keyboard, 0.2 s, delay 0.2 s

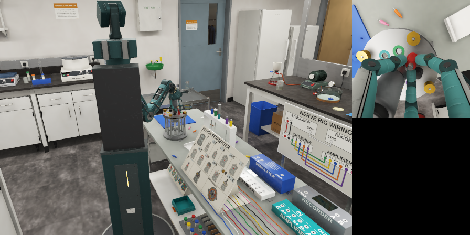R 7 645 1722, 21 97 10, -44 19 -88, 19, tips 0 -18 152, 15 9 153, -16 9 153. Base. Camera 875, -1 38 92, 100 2 0

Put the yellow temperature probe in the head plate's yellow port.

> d1 r14 x1
